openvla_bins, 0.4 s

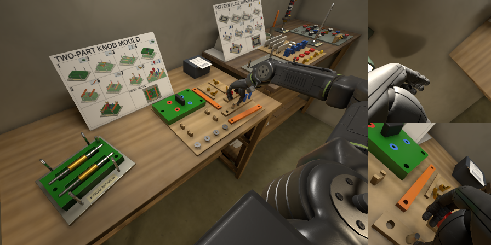R 220 -98 752, 0 70 71, -62 -56 55, 29, tips 13 19 104, 20 60 105, 5 60 105, -8 34 56, -18 33 50. L -532 106 166, 0 70 72, 62 56 -55, 81, tips 13 10 103, 18 -89 104, 3 -90 105, -11 -90 102, -24 -88 86. Base. Head -38 46. Camera 538, 0 -70 -72

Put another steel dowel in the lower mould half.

128 138 139 128 128 128 56 128 131 128 128 124 128 128 123 128 128 128 128 128 128 128 128 128 128 128 128 128 255 128 128 128 128 128 128 128 128 128 128 128 128 128 128 128 128 128 128 128 128
